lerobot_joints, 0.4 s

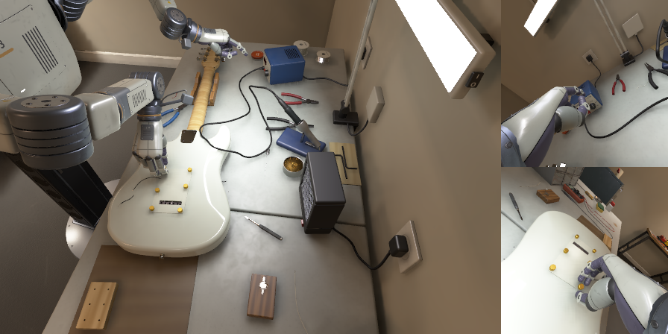R joints 93 -1 -114 103 -95 103 -2, 403 -12 82, 1 0 -100, 28 -96 1, 17, tips 15 30 124, 24 62 125, 6 63 126, -10 40 66, -22 39 60. L joints 44 98 -75 135 5 -63 106, 429 465 138, 32 20 -93, -79 -48 -37, 0, tips 33 -78 94, 29 -110 121, 5 -40 64, -10 -37 59, -22 -37 54. Torso joints 640. Base. Camera 791 -405 716, -19 58 -79, 95 31 0
{"right_j1.pos": 92.5, "right_j2.pos": -0.6, "right_j3.pos": -114.0, "right_j4.pos": 103.3, "right_j5.pos": -94.8, "right_j6.pos": 103.3, "right_j7.pos": -1.9, "right_grip.pos": 18, "right_thumb_x.pos": 14.9, "right_thumb_y.pos": 30.5, "right_thumb_z.pos": 124.3, "right_index_x.pos": 23.9, "right_index_y.pos": 62.4, "right_index_z.pos": 125.2, "right_middle_x.pos": 5.9, "right_middle_y.pos": 62.6, "right_middle_z.pos": 125.6, "right_ring_x.pos": -9.9, "right_ring_y.pos": 40.2, "right_ring_z.pos": 66.0, "right_little_x.pos": -21.7, "right_little_y.pos": 39.2, "right_little_z.pos": 59.8, "left_j1.pos": 43.6, "left_j2.pos": 98.5, "left_j3.pos": -75.2, "left_j4.pos": 135.0, "left_j5.pos": 4.5, "left_j6.pos": -63.4, "left_j7.pos": 105.9, "left_grip.pos": 0, "left_thumb_x.pos": 33.0, "left_thumb_y.pos": -78.1, "left_thumb_z.pos": 94.5, "left_index_x.pos": 29.2, "left_index_y.pos": -110.4, "left_index_z.pos": 121.0, "left_middle_x.pos": 5.3, "left_middle_y.pos": -40.4, "left_middle_z.pos": 64.0, "left_ring_x.pos": -10.0, "left_ring_y.pos": -37.3, "left_ring_z.pos": 59.0, "left_little_x.pos": -21.9, "left_little_y.pos": -37.2, "left_little_z.pos": 54.0, "t1.pos": 640.1, "forward.pos": 0.0, "left.pos": 0.0, "turn_left.pos": 0.0}

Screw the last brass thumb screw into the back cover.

{"right_j1.pos": 98.7, "right_j2.pos": 5.3, "right_j3.pos": -121.6, "right_j4.pos": 122.3, "right_j5.pos": -122.7, "right_j6.pos": 89.3, "right_j7.pos": -34.6, "right_grip.pos": 18, "right_thumb_x.pos": 15.3, "right_thumb_y.pos": 30.3, "right_thumb_z.pos": 124.6, "right_index_x.pos": 23.9, "right_index_y.pos": 63.0, "right_index_z.pos": 125.2, "right_middle_x.pos": 5.9, "right_middle_y.pos": 63.0, "right_middle_z.pos": 125.6, "right_ring_x.pos": -9.9, "right_ring_y.pos": 40.1, "right_ring_z.pos": 66.0, "right_little_x.pos": -21.4, "right_little_y.pos": 38.9, "right_little_z.pos": 59.5, "left_j1.pos": 43.6, "left_j2.pos": 98.3, "left_j3.pos": -75.2, "left_j4.pos": 135.0, "left_j5.pos": 4.5, "left_j6.pos": -63.6, "left_j7.pos": 105.8, "left_grip.pos": 0, "left_thumb_x.pos": 33.2, "left_thumb_y.pos": -78.3, "left_thumb_z.pos": 94.8, "left_index_x.pos": 29.1, "left_index_y.pos": -110.7, "left_index_z.pos": 120.7, "left_middle_x.pos": 5.3, "left_middle_y.pos": -40.4, "left_middle_z.pos": 63.9, "left_ring_x.pos": -10.1, "left_ring_y.pos": -37.4, "left_ring_z.pos": 58.8, "left_little_x.pos": -21.7, "left_little_y.pos": -37.0, "left_little_z.pos": 54.4, "t1.pos": 640.5, "forward.pos": 0.0, "left.pos": -0.1, "turn_left.pos": 0.0}
